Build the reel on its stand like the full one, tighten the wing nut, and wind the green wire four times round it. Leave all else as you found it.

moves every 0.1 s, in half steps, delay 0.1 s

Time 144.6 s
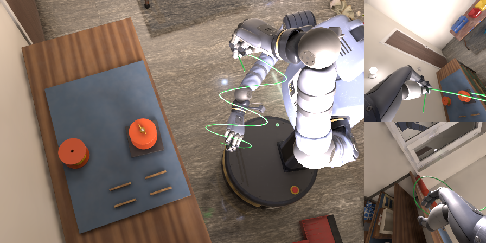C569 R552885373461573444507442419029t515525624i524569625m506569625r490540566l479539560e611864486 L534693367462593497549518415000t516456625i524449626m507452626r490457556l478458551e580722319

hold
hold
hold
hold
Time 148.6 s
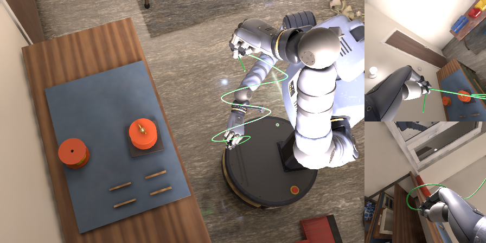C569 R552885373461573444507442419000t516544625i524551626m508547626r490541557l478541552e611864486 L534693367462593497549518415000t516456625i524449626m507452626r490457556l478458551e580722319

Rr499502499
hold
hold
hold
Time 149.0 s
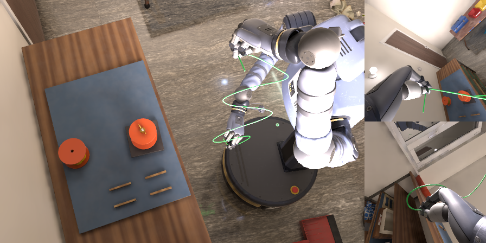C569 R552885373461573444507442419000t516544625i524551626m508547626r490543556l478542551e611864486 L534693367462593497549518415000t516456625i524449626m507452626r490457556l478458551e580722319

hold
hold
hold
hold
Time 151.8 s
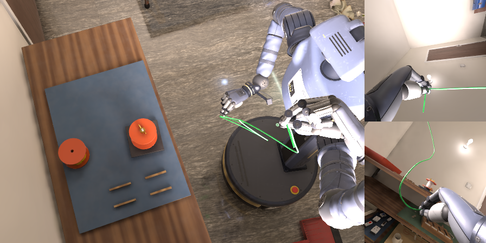C569 R550904420439565455439425474000t516544625i524551626m508547626r490543556l478542551e615846512 L550665312404529505507540408000t516456625i524449626m507452626r490457556l478458551e596735285

R499530561484530490500 L505490479498502510500
R500532563483532488500 L501496497
R502534564485532487500e516502496
R502536564486530489500
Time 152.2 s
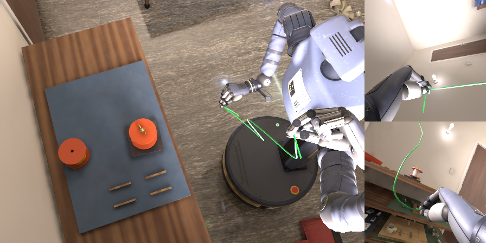C569 R550911435435565461430429499000t516544625i524551626m508547625r490543556l478542551e619846511 L551663309403524506504539408000t516456625i524449626m507452626r490457556l478458551e596736284

R502538564484530490500
R504540563483530488500
R504542563485530487500
R503542565485532487500
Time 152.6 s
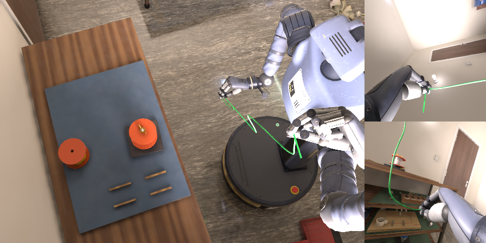C569 R551920449433567468426437524000t516544625i524551626m508547625r490543556l478542551e623847509 L551663309403524506505539408000t516456625i524449626m507452626r490457556l478458551e596736284

R504542563483532488500
R505542564486530489500
R504542563486530489500
R503540561486528489500
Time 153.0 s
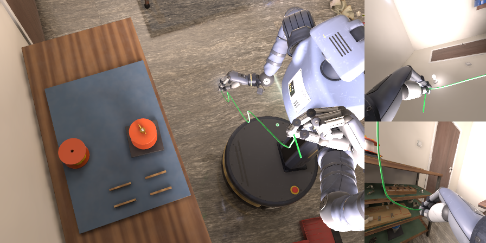C569 R552929464432569476430447548000t516544625i524551626m508547625r490543556l478542551e626849506 L551663309403525506505539408000t516456625i524449626m507452626r490457556l478458551e596736284

R502540553489522492500
R502540544492516493500e493510490
R502538535496510496500e488512490
R502536526
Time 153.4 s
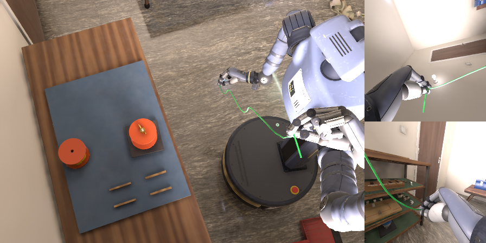C569 R552938474432570479435454560000t516544625i524551626m508547625r490543556l478542551e625851504 L551663309403525506505539408000t516456625i524449626m507452626r490457556l478458551e596736284

R500530518
R500522513
hold
hold
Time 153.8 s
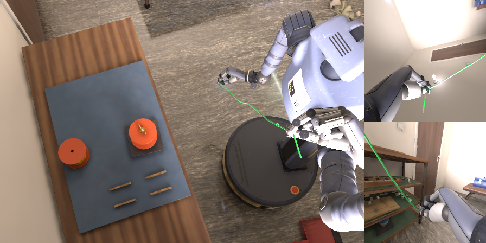C569 R552943477432570480435454560000t517544625i524552626m508547625r490543556l478542551e624853502 L551663309403525506505539408000t516456625i524448626m507452626r490457556l478458551e596736284

R500500500
hold
hold
hold
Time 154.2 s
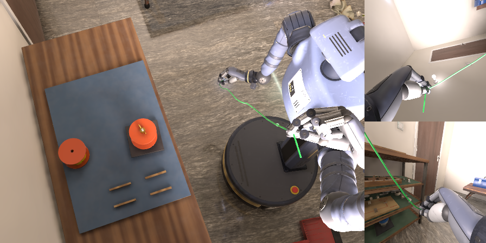C569 R552943477432571480434454560000t517544625i524552626m508547625r490543556l478542551e624853502 L551663309403525506505539408000t516456625i524448626m507452626r490457556l478458551e596736284

hold
R499506503
R499512507
R499512507
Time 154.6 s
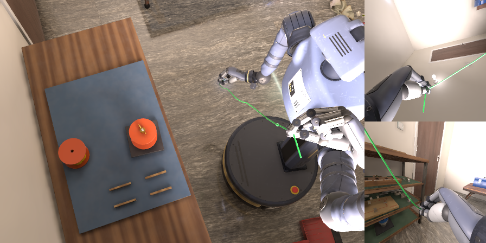C569 R552944478432571480435454560000t517545624i524552626m507547625r490543556l478542551e623853502 L551663309403525506505539408000t516456625i524448626m507452626r490457556l478458551e596736284

R501510506
R502508504
hold
Ri497488495
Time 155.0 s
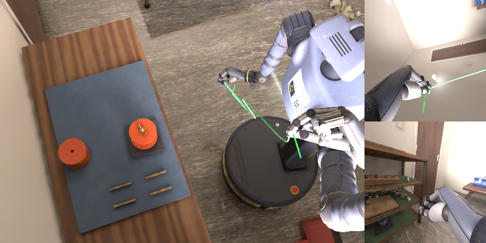C569 R552946478432571480434454560000t517545624i524552626m507546625r490543556l478542551e623854501 L551663309403524505505539408000t516456625i524448626m507452626r490457556l478458551e596736284

R500500500
hold
Rt498499500i499499500m499504501r500499503l501499502
Rr500498506l501498505 L500500500
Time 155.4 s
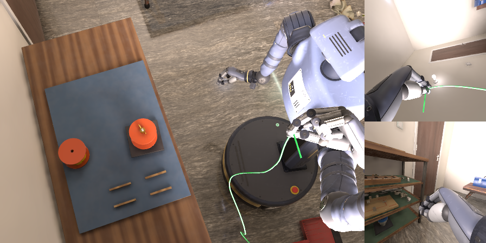C569 R552946478432571480434454560000t517545624i524552626m507546625r490543556l478542551e623854501 L551663309403525505505539408000t516456625i524448626m507452626r490457556l478458551e596736284

Rt498498500r500498507l501498506
R499504503t499503498i499496498m500501499
R500508504t499502499
R501512506t499503499m500501500
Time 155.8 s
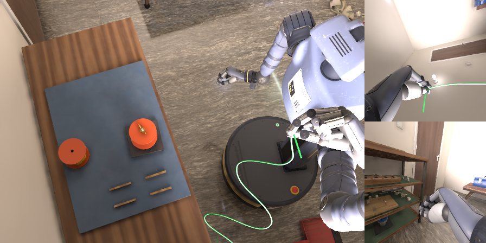C569 R552946479432571480434454560000t517544624i524552626m506548624r490541563l479540557e622855500 L551663309403525506505539408000t516456625i524448626m507452626r490457556l478458551e596736284

R500514509t499504499i499496499m500500501l500500499
R500514509m500500501r500500499
R501510506t499503499i499496499r500500498l500500498
Rt499501499i499497499m500501500r500500499l500500499
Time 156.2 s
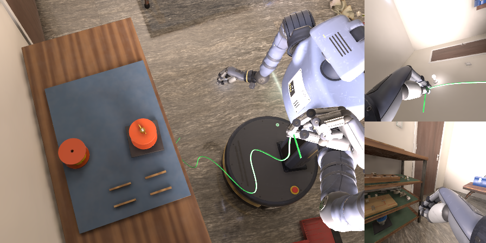C569 R552949481432571480434454560000t517544624i524552626m506548625r490541562l478540556e621856498 L551663309403525506505539408000t516456625i524448626m507452626r490457556l478458551e596736284

Rl501500500
Rr500500501l501500501
Rt499503499i499497499
Rm499501500r500501500l500501500
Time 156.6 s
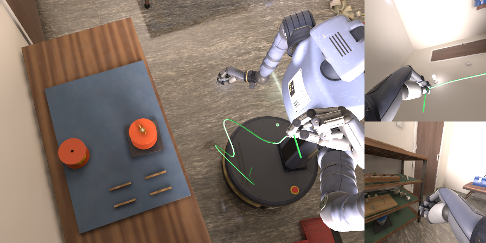C569 R552949481432571480434454560000t517543624i524552626m506548625r490541563l479539557e621856498 L551663309403525506505539408000t516456625i524448626m507452626r490457556l478458551e596736284

Rr500500499l500500499
Rl500500499
R501502502t500503499r500500499
R500506504l500500499
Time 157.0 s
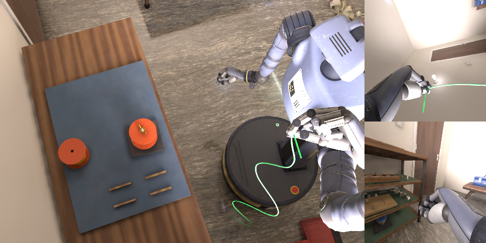C569 R553949481432571480434454560000t516544624i524552626m505549624r490541562l478540556e621856498 L551663309403525506505539408000t516456625i524448626m507452626r490457556l478458551e596736284

R500508504r500501499
R498510505
R499512507
hold
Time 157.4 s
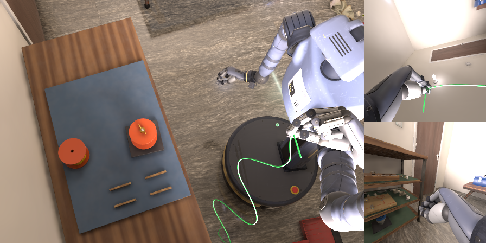C569 R552952482432571480435454560000t516544624i524552626m505549624r490542561l478540555e620857497 L551663309403525506505539408000t516456625i524448626m507452626r490457556l478458551e596736284

hold
hold
hold
Rt500502499
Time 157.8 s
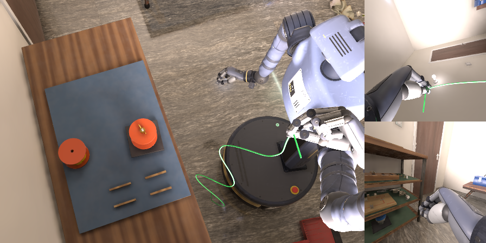C569 R552952482432571480435454560000t516544624i524552626m505549624r490542561l478540555e620857497 L551663309403525506505539408000t516456625i524448626m507452626r490457556l478458551e596736284

hold
R501502502
R500506504
R500510504m501500500
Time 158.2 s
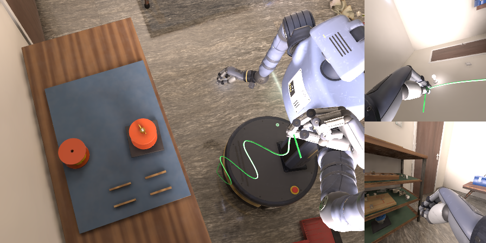C569 R552953483432571480434454560000t516544623i524552626m505549624r490542561l478540555e620858496 L551663309403525506505539408000t516456625i524448626m507452626r490457556l478458551e596736284

R499514507
R500514509
R502512508i500498499
R500508504
